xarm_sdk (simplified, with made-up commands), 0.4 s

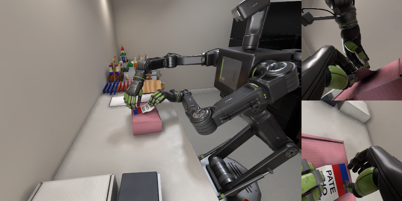R 599 1 947, 8 -1 -100, 54 84 4, 27, tips 15 26 124, 21 68 126, 4 68 125, -12 69 122, -28 71 109. L 516 -16 945, 84 28 -47, -45 -16 -88, 0, tips 15 -41 124, 21 -52 126, 4 -54 124, -12 -50 121, -27 -50 109. Base. Camera 554 697 1312, -5 -90 -44, -100 8 -5
right.set_servo_cartesian([598.5, 0.9, 946.6, 177.9, 4.4, 147.5])
right.set_gripper_position(241)
right.move_thumb(15.2, 25.7, 123.9)
right.move_index(20.9, 67.9, 125.6)
right.move_middle(4.3, 67.9, 124.8)
right.move_ring(-12.4, 68.8, 121.8)
right.move_little(-27.5, 70.9, 109.4)
left.set_servo_cartesian([515.9, -16.0, 945.3, -118.2, -0.3, -71.2])
left.set_gripper_position(0)
left.move_thumb(14.9, -41.5, 123.9)
left.move_index(20.9, -51.8, 125.6)
left.move_middle(3.8, -53.9, 124.2)
left.move_ring(-12.0, -49.6, 121.1)
left.move_little(-27.3, -49.7, 109.2)
base.move(0.0, 0.0, 0.0)

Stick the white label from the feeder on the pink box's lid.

right.set_servo_cartesian([597.4, 2.5, 914.5, 178.1, 4.4, 147.5])
right.set_gripper_position(243)
right.move_thumb(15.3, 25.6, 123.9)
right.move_index(21.3, 67.7, 125.7)
right.move_middle(4.3, 67.9, 124.9)
right.move_little(-27.6, 70.7, 109.4)
left.set_servo_cartesian([514.9, -16.2, 945.3, -117.8, -0.3, -70.8])
left.move_thumb(17.4, -51.7, 120.1)
left.move_index(20.3, -43.0, 122.0)
left.move_middle(4.0, -50.6, 122.7)
left.move_ring(-11.8, -49.3, 120.6)
